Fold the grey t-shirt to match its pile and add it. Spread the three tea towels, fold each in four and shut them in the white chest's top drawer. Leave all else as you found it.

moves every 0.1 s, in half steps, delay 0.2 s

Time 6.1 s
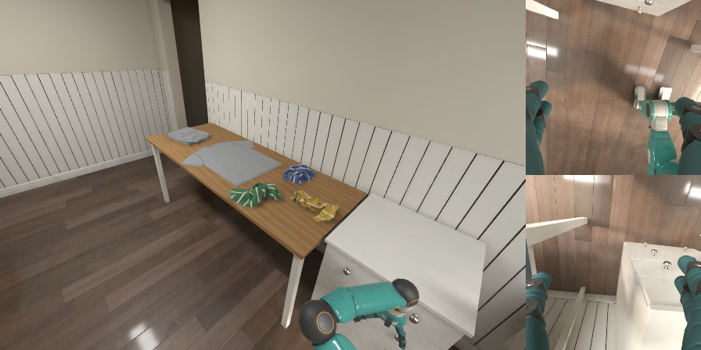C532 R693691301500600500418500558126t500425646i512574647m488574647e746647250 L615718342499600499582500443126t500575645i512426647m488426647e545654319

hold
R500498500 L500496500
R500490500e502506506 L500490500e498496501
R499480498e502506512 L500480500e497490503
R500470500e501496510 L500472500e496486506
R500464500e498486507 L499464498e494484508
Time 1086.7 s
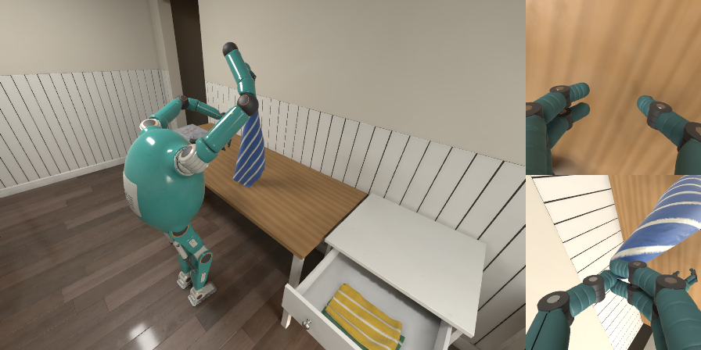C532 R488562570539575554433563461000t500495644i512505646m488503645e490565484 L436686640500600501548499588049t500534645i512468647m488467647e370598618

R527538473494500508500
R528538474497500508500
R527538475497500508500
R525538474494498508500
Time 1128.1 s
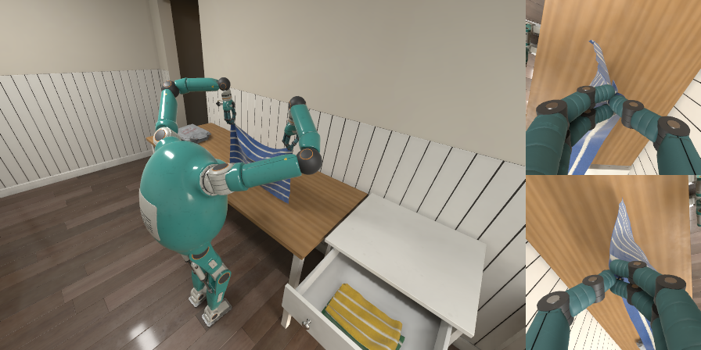C532 R542617505502595531412516456000t500494644i512505646m488503645e546593418 L457618586514598515540480589000t500505643i512493645m488493645e375569571

hold
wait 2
R499500496 L496500501
R500502492 L490500501
R500502486 L484500501500502500500
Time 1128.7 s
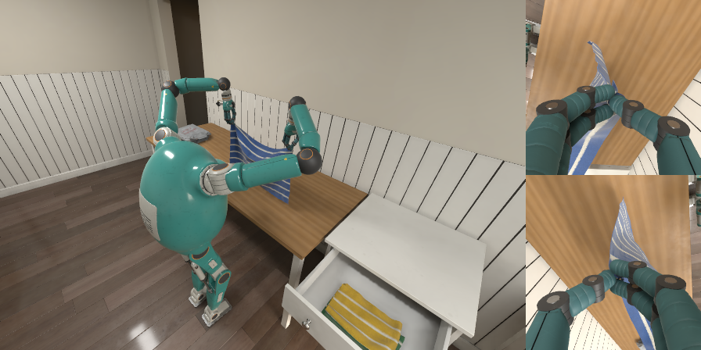C532 R542617505502595531412516456000t500494644i512505646m488503645e546593418 L457618586514598515540480590000t500505643i512493645m488493645e374569571

R502502482 L483502503
R502504482 L483502503500502500500
R502504482500502500500 L482502501500502500500
R502502484 L486500500500502500500
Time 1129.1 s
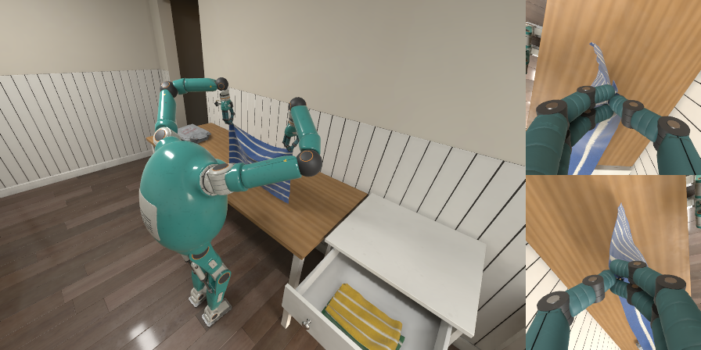C532 R542618501502595531412516456000t500494644i512505646m488503645e546593415 L453618587514598515541480589000t500505643i512493645m488493645e371571571

R499502490 L492500500
L496500501
R501500499
hold
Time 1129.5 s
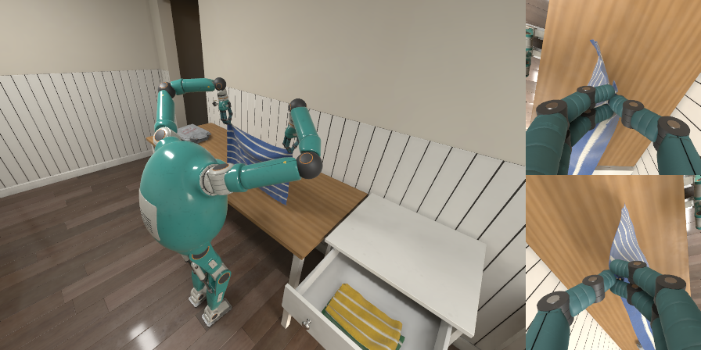C532 R542618499502595531412517456000t500494644i512505646m488503645e546593412 L451618587515598515542480589000t500505643i512493645m488493645e369571571

hold
hold
hold
L501500501
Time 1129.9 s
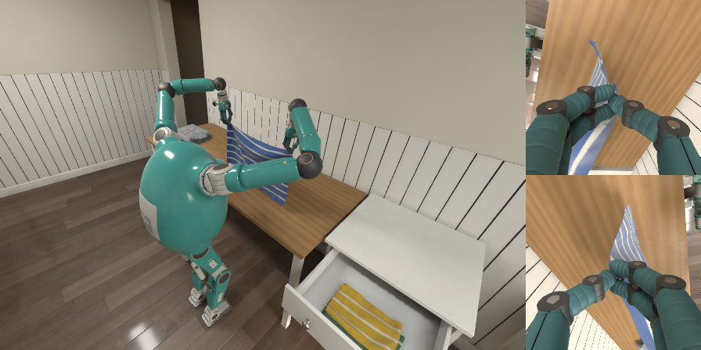C532 R542618499502595531411516456000t500494644i512505646m488503645e546593412 L451618587515598515542480589000t500505643i512493645m488493645e369571571

hold
L501498501
hold
hold
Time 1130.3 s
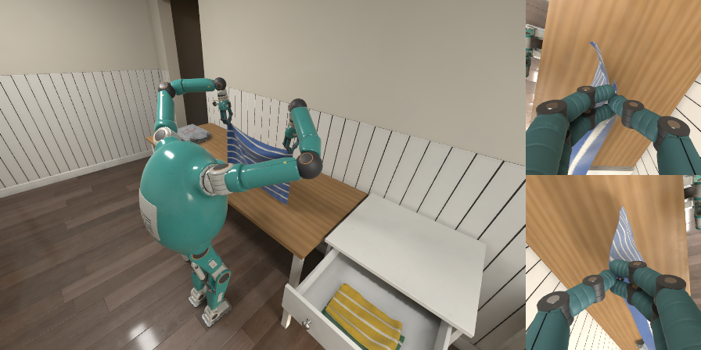C532 R542618499502595531411516456000t500494644i512505646m488503645e546593412 L452618587515598515542480589000t500505643i512493645m488493645e369571571

hold
hold
B497500500
B488501500
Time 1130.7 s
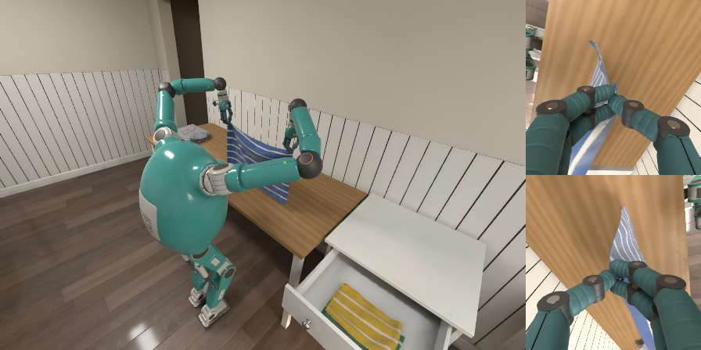C532 R542618499502595531411516456000t500494644i512505646m488503645e546593412 L452618587515598515542480589000t500505643i512493645m488493645e369571571

B474502500
R493496493501500499500 B459503500
B448503501
B442503501
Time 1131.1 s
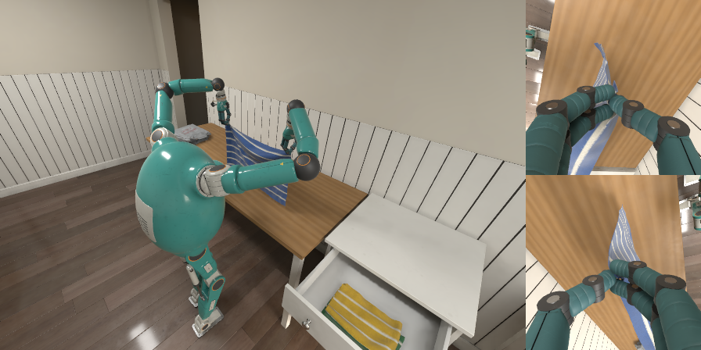C532 R535618493502595531411516456000t500494644i512505646m488503645e538593405 L445618581514598514542481589000t500505643i512493645m488493645e362571564

B440503500
R503504503 B442504500
B449504500
B458503501
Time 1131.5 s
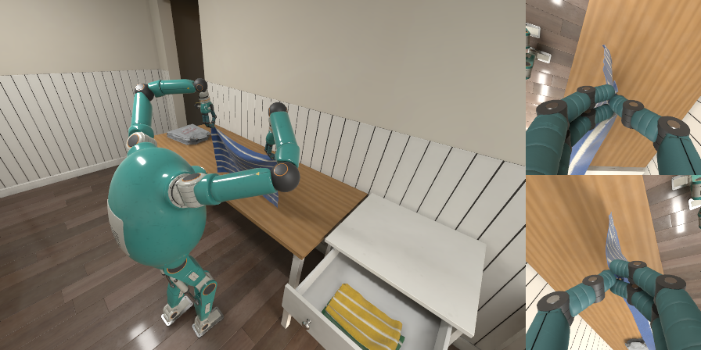C532 R516618474503595531412517456000t500494644i512505646m488503645e519593388 L425618563515598515542480589000t500505643i512493645m488493645e343571547

L503502503 B471502500
B485501500
hold
hold
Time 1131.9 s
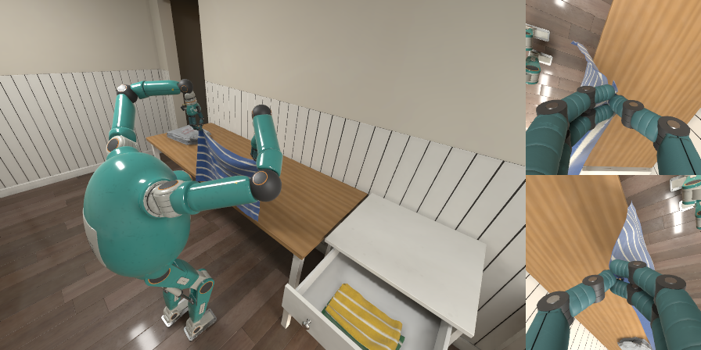C532 R505618465503595532412517456000t500494644i512505646m488503645e510593379 L414617553515598515542480589000t500505643i512493645m488493645e333571538

hold
hold
hold
hold
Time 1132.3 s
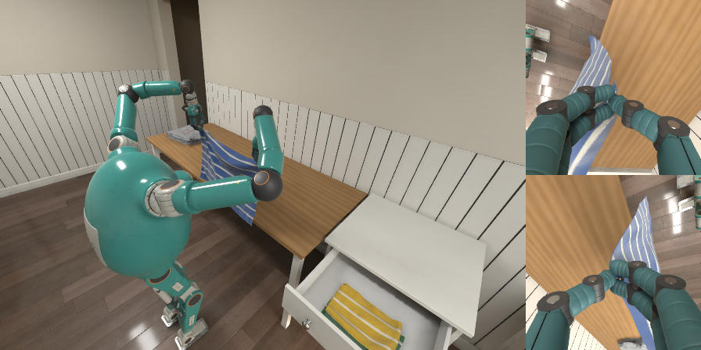C532 R506618466503595531412517456000t500494644i512505646m488503645e510593379 L415618554515598515542480589000t500505643i512493645m488493645e332571538

hold
hold
hold
hold
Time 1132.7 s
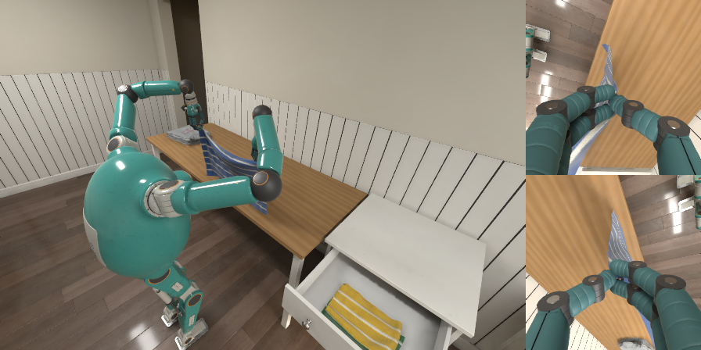C532 R506618466503595531412517456000t500494644i512505646m488503645e509593379 L415618554515598515542480589000t500505643i512493645m488493645e332571538

hold
hold
hold
hold
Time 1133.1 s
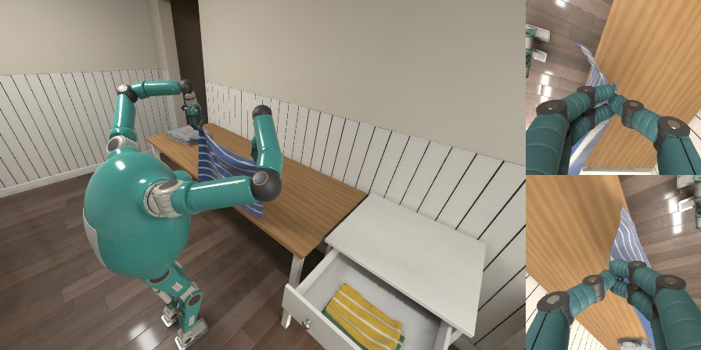C532 R506618466503595531412517456000t500494644i512505646m488503645e509593379 L415618554515598515542480589000t500505643i512493645m488493645e332571538

hold
L500500500
hold
hold
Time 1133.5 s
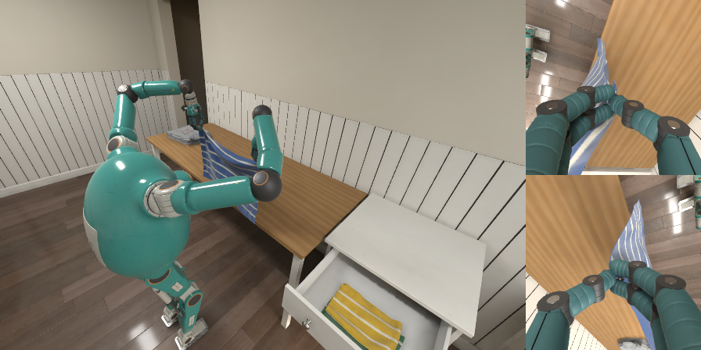C532 R506618466503595531412517456000t500494644i512505646m488503645e509593379 L415618554515598515542480589000t500505643i512493645m488493645e332571538

hold
hold
hold
hold
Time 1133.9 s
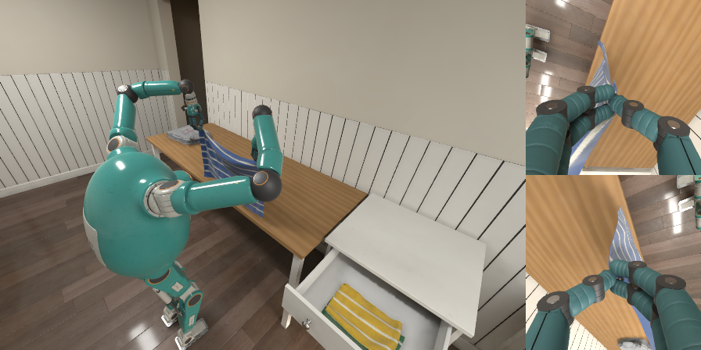C532 R506618466503595531412517456000t500494644i512505646m488503645e509593379 L415618554515598515542480589000t500505643i512493645m488493645e332571538

hold
hold
hold
hold
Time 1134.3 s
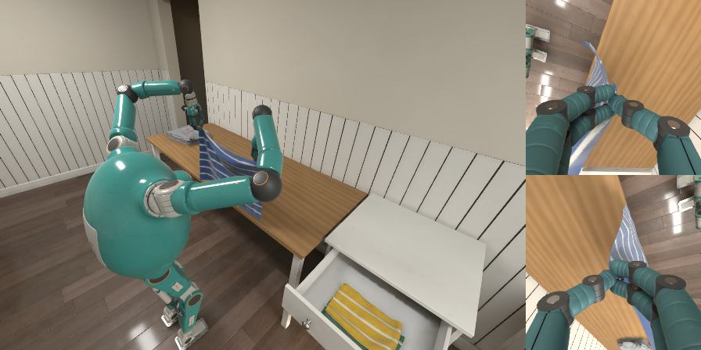C532 R506618466503595531412517456000t500494644i512505646m488503645e509593379 L415618554515598515542480589000t500505643i512493645m488493645e332571538

hold
hold
hold
hold
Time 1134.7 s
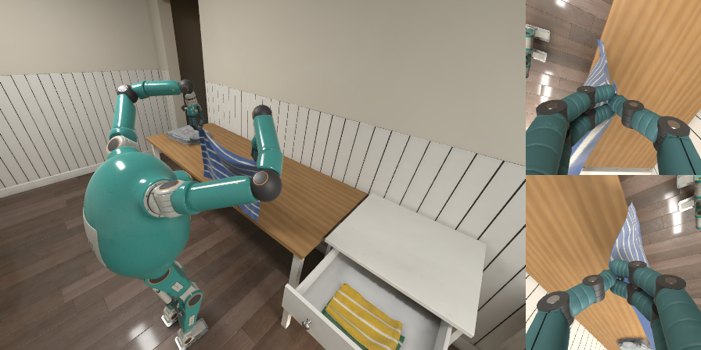C532 R506618466503595531412517456000t500494644i512505646m488503645e509593379 L415618554515598515542480589000t500505643i512493645m488493645e332571538

hold
hold
hold
hold
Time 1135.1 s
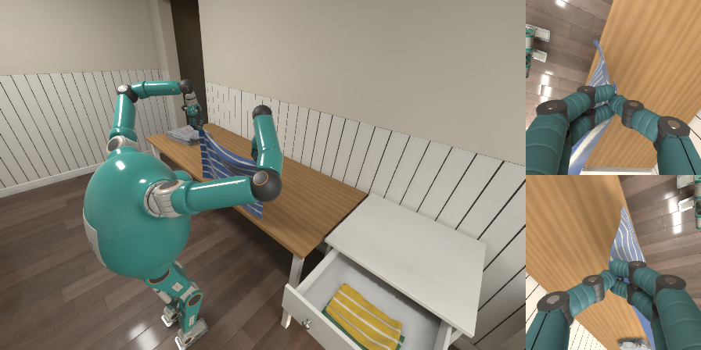C532 R506618466503595531412517456000t500494644i512505646m488503645e509593379 L415618554515598515542480589000t500505643i512493645m488493645e332571538

hold
hold
hold
hold
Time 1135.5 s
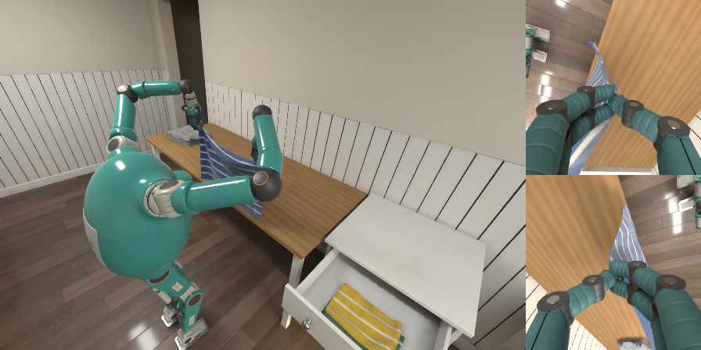C532 R506618466503595531412517456000t500494644i512505646m488503645e509593379 L415618554515598515542480589000t500505643i512493645m488493645e332571538

hold
hold
hold
hold
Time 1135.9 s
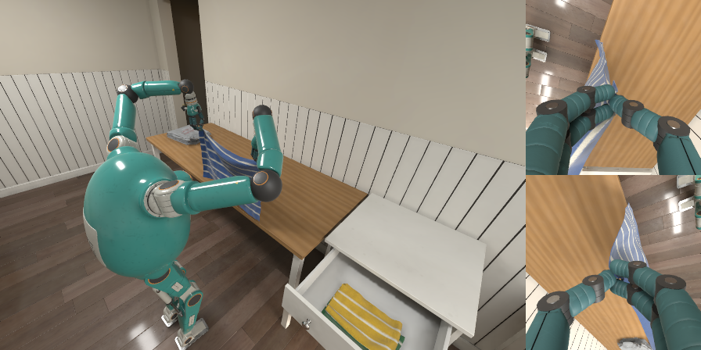C532 R506618466503595531412517456000t500494644i512505646m488503645e509593379 L415618554515598515542480589000t500505643i512493645m488493645e332571538

hold
hold
hold
hold
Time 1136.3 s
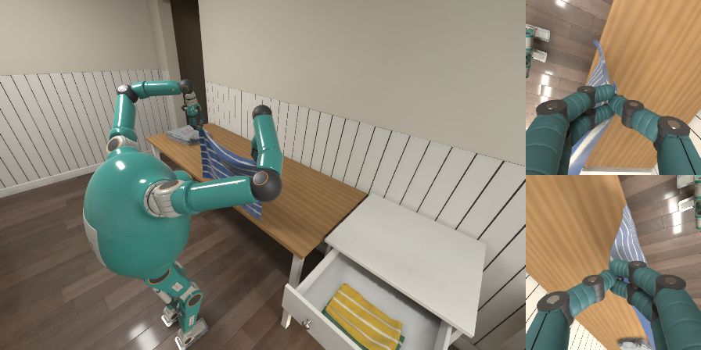C532 R506618466503595531412517456000t500494644i512505646m488503645e509593379 L415618554515598515542480589000t500505643i512493645m488493645e332571538

hold
hold
hold
hold
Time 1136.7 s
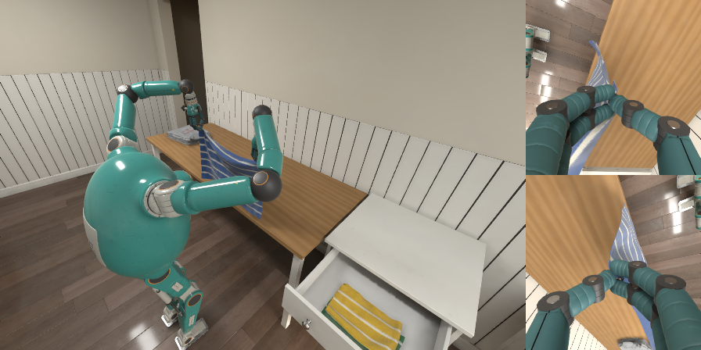C532 R506618466503595531412517456000t500494644i512505646m488503645e509593379 L415618554515598515542480589000t500505643i512493645m488493645e332571538

hold
hold
hold
hold
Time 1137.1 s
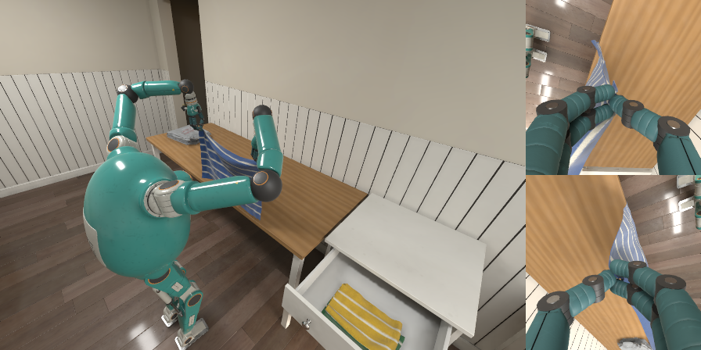C532 R506618466503595531412517456000t500494644i512505646m488503645e509593379 L415618554515598515542480589000t500505643i512493645m488493645e332571538

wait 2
B499500500
B490500499
B477500498
B469500497
B472500497
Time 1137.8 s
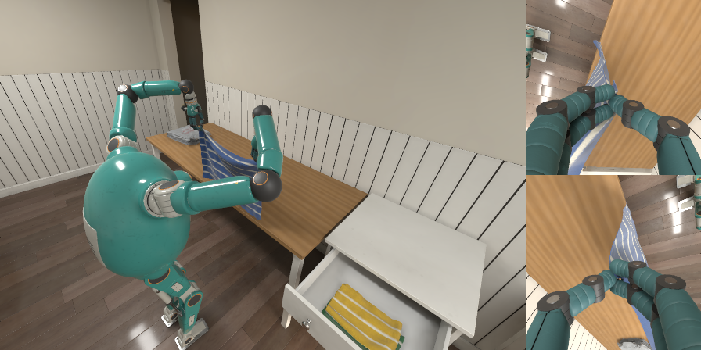C532 R505618465502595531412516456000t500494644i512505646m488503645e508593378 L415618554514598515542481589000t500505643i512493645m488493645e331571537

B486500499
hold
hold
hold
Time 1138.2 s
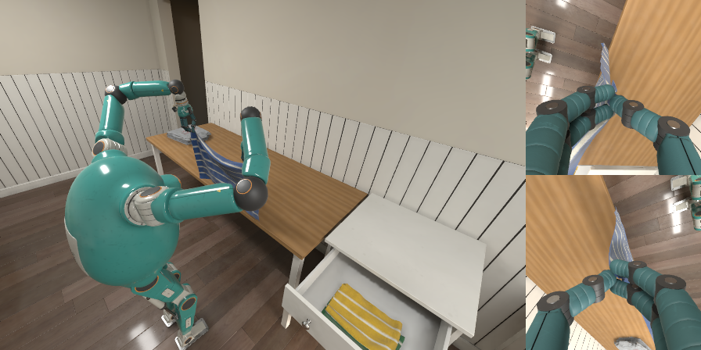C532 R496617454504595532411518457000t500494644i512505646m488503645e500593369 L406617543515598515542479588000t500505643i512493645m488493645e325571529

hold
hold
hold
hold
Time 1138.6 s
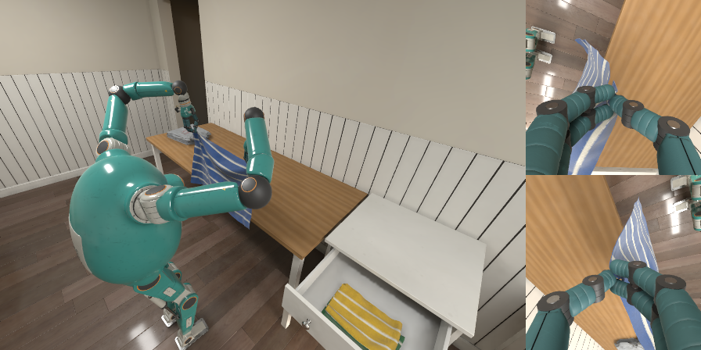C532 R498618457503595531411517457000t500494644i512505646m488503645e501593370 L408618545515598515542480588000t500505643i512493645m488493645e325571530

hold
hold
R497500497 L497500497
R500502500
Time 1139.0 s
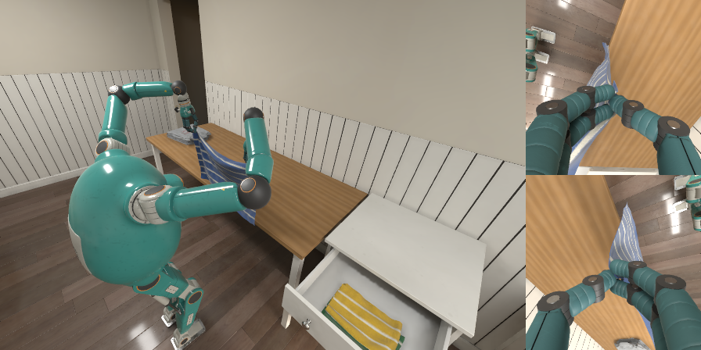C532 R498618457503595531411517457000t500494644i512505646m488503645e501593370 L408618546515598515542481588000t500505643i512493645m488493645e325571530

L501502501
R501500501
hold
R499500499 L499502499
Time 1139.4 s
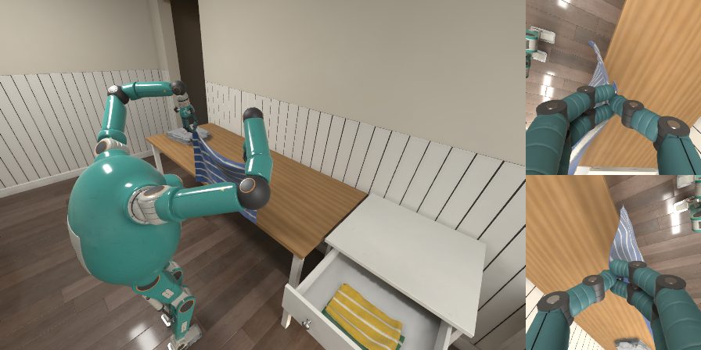C532 R498618457503595531411517457000t500494644i512505646m488503645e501594370 L408618546515598515542480589000t500505643i512493645m488493645e325571530

R499510499 L499510499
R499526499 L497526500500502500500
R500540500 L499540499
R501548501 L499548499501502501500
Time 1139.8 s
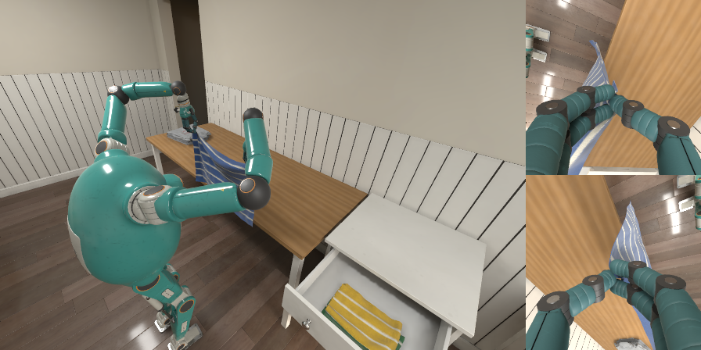C532 R498620457503595531411517457000t500494644i512505646m488503645e501594369 L408620545515598515542480588000t500505643i512493645m488493645e324572530

R501554501500498500500 L500554500503504500500
R501558501 L500558503
R503558503 L500560503500502500500
R503558503 L501558501
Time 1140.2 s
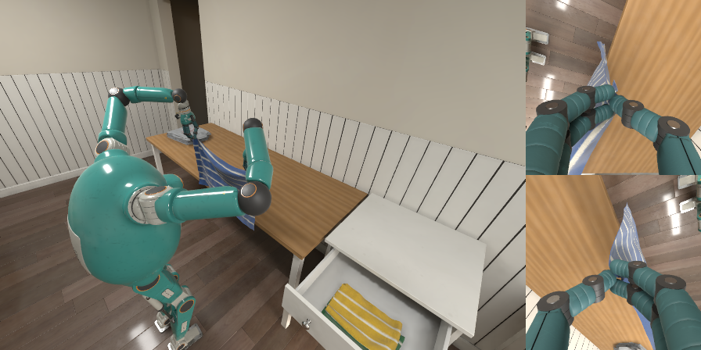C532 R498631457502595531412517456000t500494644i512505646m488503645e502598367 L407631545515598516545479587000t500505643i512493645m488493645e324576533

R506558503 L503558503e506506506
R506560506e501514496 L506560506e510508510
R507558507 L507558507e513512510
R508554509t500504499 L510554510e515512510
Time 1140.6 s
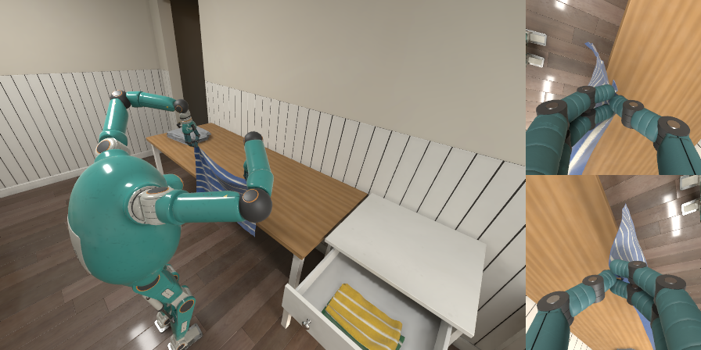C532 R499642458502595531412517456000t500494644i512505646m488503645e503602366 L408642546515598515545480587000t500505643i512493645m488493645e324577534

R510558510t500503499 L510558510
R514552514 L513552513
R518550519 L514550514
R522550523 L517550517
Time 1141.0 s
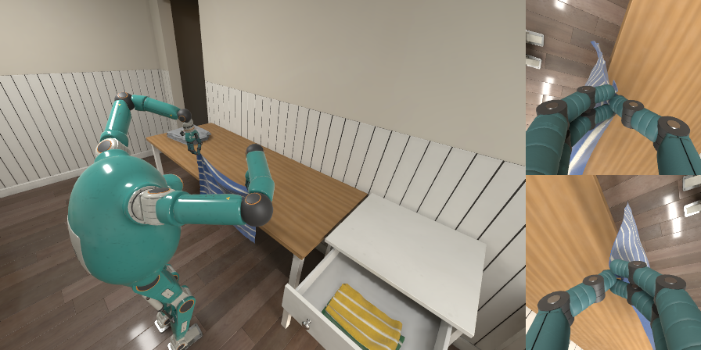C532 R500655459502595531412516456000t500495644i512505646m488503645e504605366 L410655547515598515545480587000t500505643i512493645m488493645e328581536

R524550524 L518548519
R527548524 L518548521
R528546526 L520546520
R527544527 L521544521
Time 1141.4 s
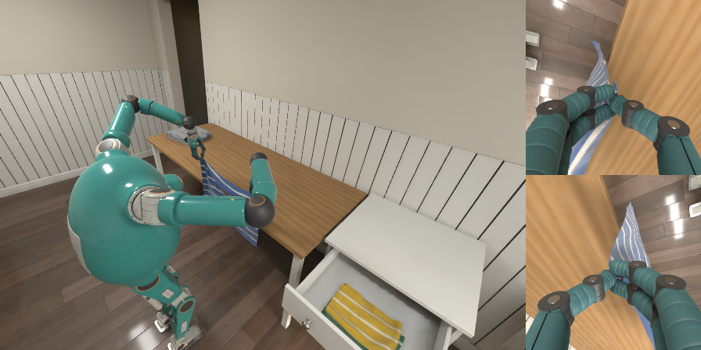C532 R505666464502595531412516456000t500495644i512505646m488503645e506611370 L413666551515598515545480587000t500505643i512493645m488493645e333584539

R527544527 L522544523
R528542529 L522544523
R529544527 L524544524e537518506
R528544529 L524542527
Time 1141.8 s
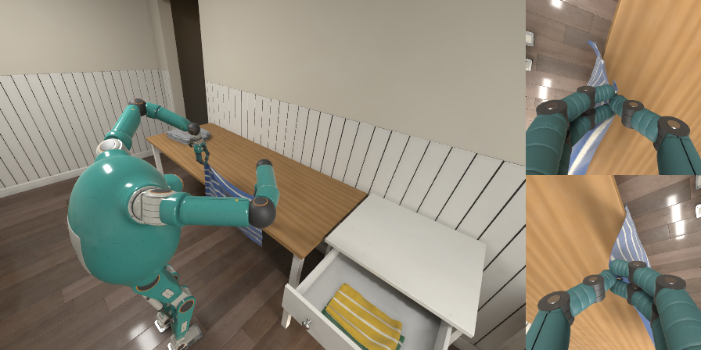C532 R510676470502595531412516456000t500495644i512505646m488503645e507617376 L417676556515598515546480587000t500505643i512493645m488493645e340589542

R529540530 L527540527
R529542530e501518535 L527542527
R531538532 L527538527
R531536532 L527538527
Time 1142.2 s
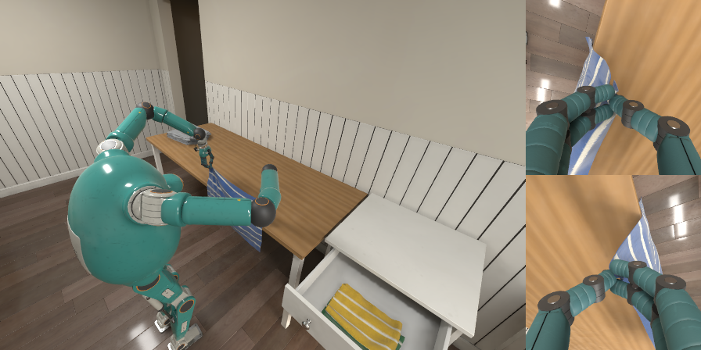C532 R518686477502595531412516456000t500495644i512505646m488503645e507623385 L424686562515598515546480587000t500505643i512493645m488493645e350595544

R534536532 L528536529
R532536530 L527534527
R528532529 L524530524
R524526524 L519526523
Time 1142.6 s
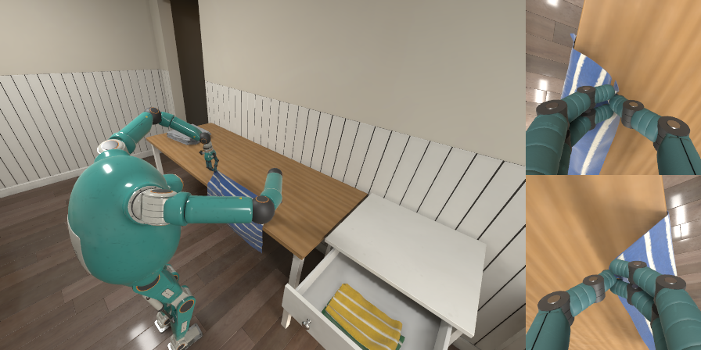C532 R524694484502595531412516456000t500495644i512505646m488503645e507629394 L429694568515598515546480587000t500505643i512493645m488493645e357602545

R518518519 L515520519
R513510513 L510512510
R507504507 L506504503501500499500
hold
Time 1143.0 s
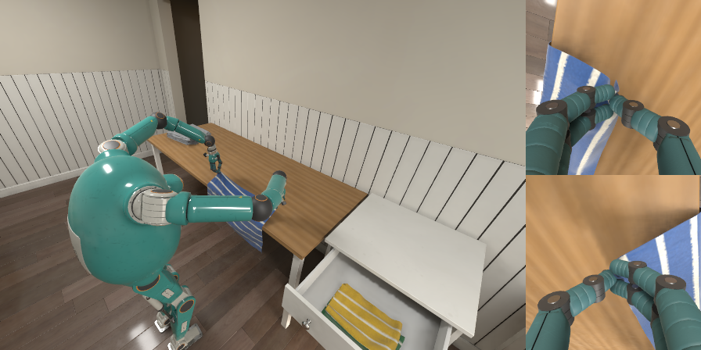C532 R529700489502595531412516456000t500495644i512505646m488503645e505632400 L433700572515598515546480587000t500505643i512493645m488493645e362607545

hold
hold
hold
R499502499
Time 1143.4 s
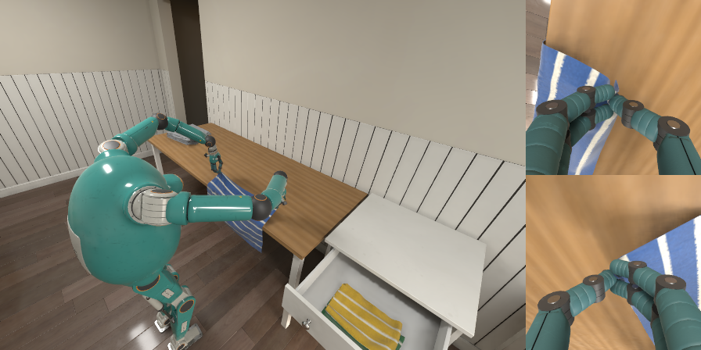C532 R530700490502595531412517456000t500495644i512505646m488503645e505632400 L434700572515598515546479587000t500505643i512493645m488493645e362607544

L499502501
hold
R500502500
hold
